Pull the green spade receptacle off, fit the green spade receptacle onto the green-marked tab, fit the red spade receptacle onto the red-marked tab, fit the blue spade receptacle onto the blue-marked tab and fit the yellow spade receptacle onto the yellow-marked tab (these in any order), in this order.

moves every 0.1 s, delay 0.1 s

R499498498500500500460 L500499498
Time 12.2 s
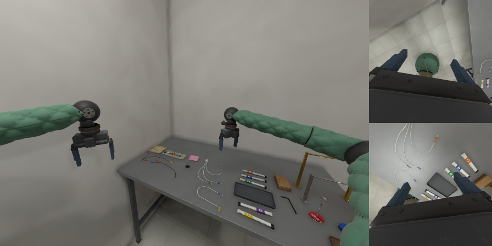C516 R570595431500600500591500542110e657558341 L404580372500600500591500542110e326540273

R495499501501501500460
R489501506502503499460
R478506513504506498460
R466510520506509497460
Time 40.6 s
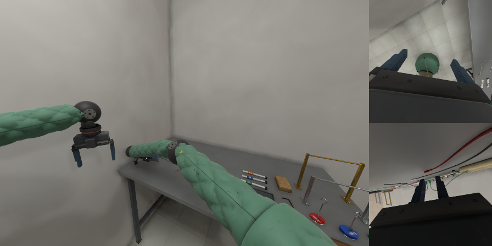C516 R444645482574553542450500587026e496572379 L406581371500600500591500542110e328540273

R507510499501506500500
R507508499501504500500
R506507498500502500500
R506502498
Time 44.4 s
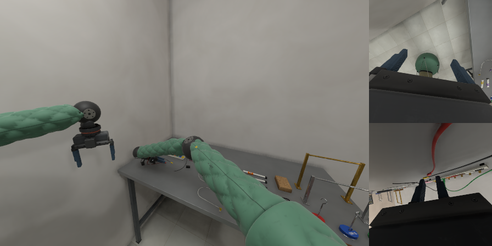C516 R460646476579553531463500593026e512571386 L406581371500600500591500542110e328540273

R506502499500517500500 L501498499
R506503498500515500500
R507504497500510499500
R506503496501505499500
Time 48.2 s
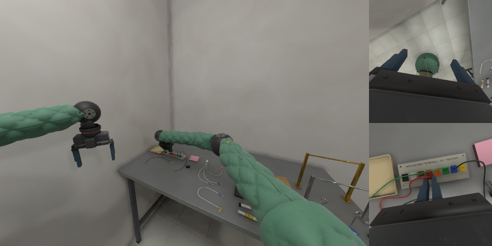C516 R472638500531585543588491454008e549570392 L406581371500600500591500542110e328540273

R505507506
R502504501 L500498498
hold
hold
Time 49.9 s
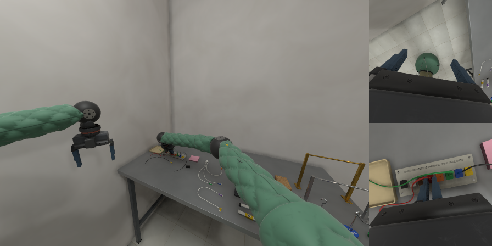C516 R474643504530585544588493453008e548573392 L405581371500600500591500542110e328540272

R501505499e484508498
R500504499e483509498
R500504498
hold
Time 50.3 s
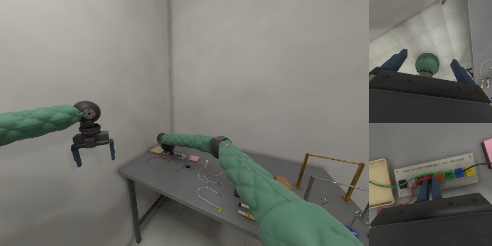C516 R474644504530584545588493453008e548573392 L405580371500600500591500542110e328540273

hold
R501506499
R501509499
R501512499
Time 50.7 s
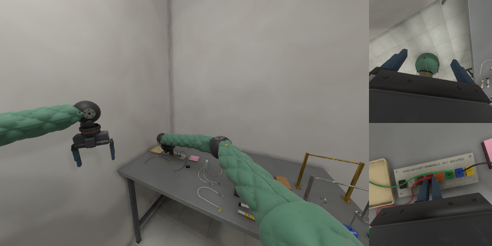C516 R474644504530584545588493453008e547573392 L405580371500600500591500542110e328540273

R501515499499500501500
R501517499
R501518499
R501518499
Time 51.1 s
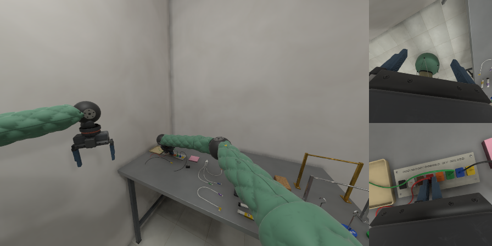C515 R473645505531583547588494452008e546574393 L405580372500600500591500542110e327541274

hold
hold
R501520499
R501522499
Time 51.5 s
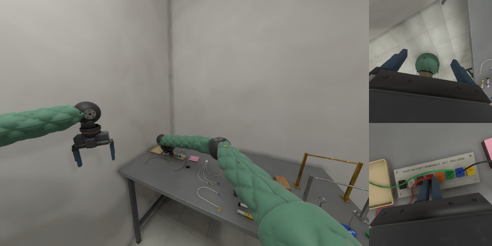C515 R473645506531583547588494452008e546575393 L405580373500600500591500542110e327541275

hold
hold
hold
hold
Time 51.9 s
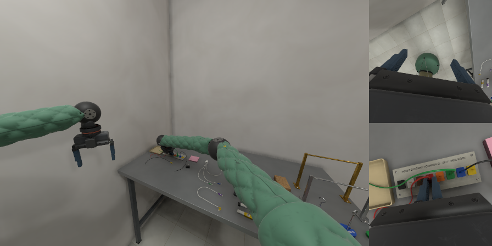C515 R473646506531583547588494452009e545575393 L405581373500600500591500542110e327541275

hold
R501511498
R501505498
R501500499
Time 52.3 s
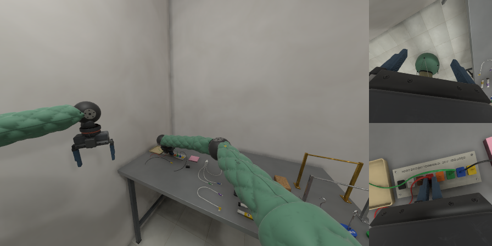C515 R473646505531583546588494452009e546575393 L405580372500600500591500542110e327541275

R501496499
R500495499
hold
hold
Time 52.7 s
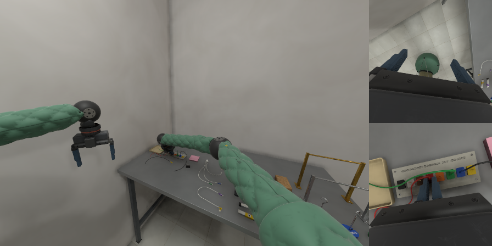C516 R474646504530585544588493452009e547574391 L405580371500600500591500542110e328540273

hold
hold
R501497498500500500500
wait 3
R501497498500500500510
R501497498500500500508
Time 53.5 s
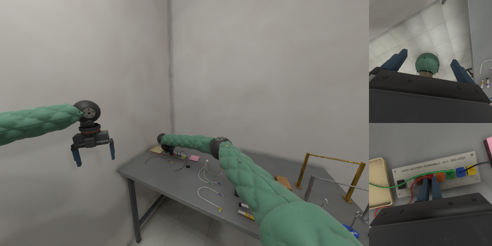C516 R474646503530585544588494453009e548574391 L406580371500600500591500542110e328540272

hold
hold
R499497498
R498493496501500500500
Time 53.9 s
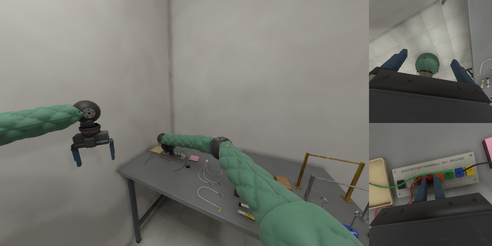C516 R474645504529585544588494453017e548574392 L406580371500600500591500542110e328540273

R496487494501499499500
R495481490499498498500
R493479485495494495509
R496483484489488489500
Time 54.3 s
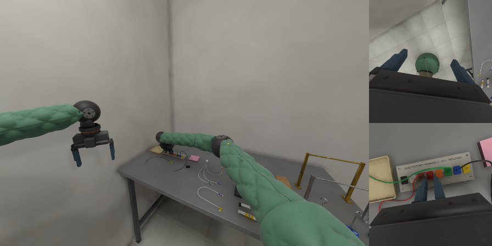C516 R472640500530585544589491455017e549572392 L405580371500600500591500542110e328540272

R497489484484482483500
R499494484479477479500e459498497
R501497483475474477500
R501497483472473477500
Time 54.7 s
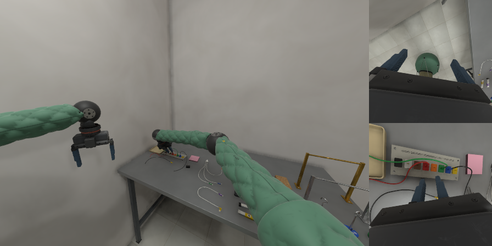C516 R471637494542585531591460489026e543568391 L405581371500600500591500542110e328540273

R501498483471473479500
R501497483470473481500
R502497483468474482500
R502498483467475484500
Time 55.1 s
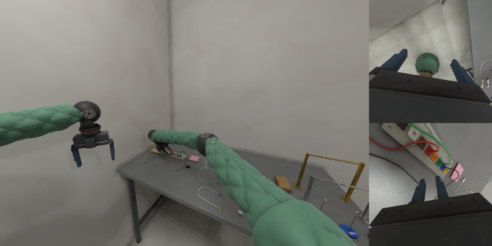C516 R471636487557581515568443546026e530568390 L406581371500600500591500542110e328540273

R501498482465476485500
R503499482465477487500
R503499482465478489500
R505502483467481490500
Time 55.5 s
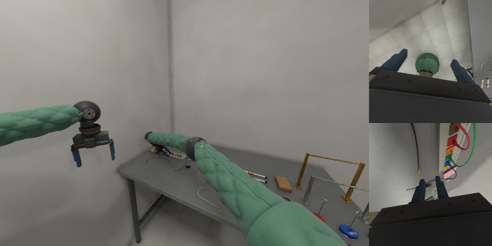C516 R472636481571571498534469589026e517572387 L406581371500600500591500542110e328540273

R506507485474486493500
R509513488484491496500
R510515492492496498500
R509514494497499499500
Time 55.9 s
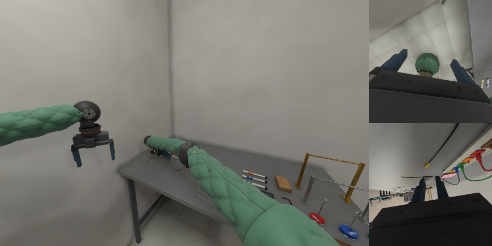C516 R473640477578562489515499599026e509578384 L406581371500600500591500542110e328540273

R506509495
hold
hold
hold
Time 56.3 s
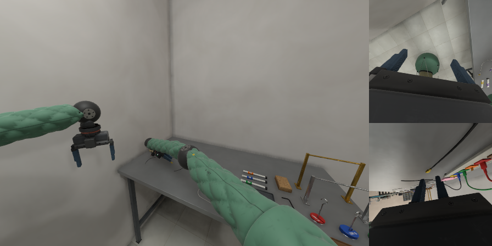C516 R474644476578561488514500599026e507581383 L406581371500600500591500542110e328540272

hold
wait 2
R505499495
R505500495
hold
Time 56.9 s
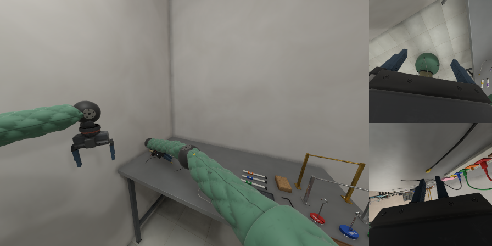C516 R475644476578561488514500599026e508581383 L406581371500600500591500542110e328540273

hold
R503498496
hold
R504501495e478511490
R506505495
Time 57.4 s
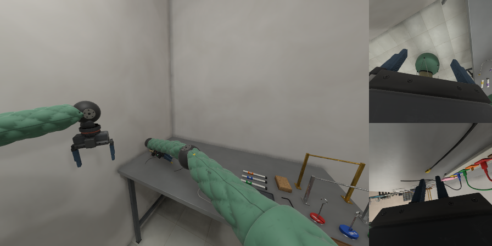C516 R475644476578561488515500599026e508581383 L406581371500600500591500542110e328540273

R507507496
R507510496
R506509496
R505504496
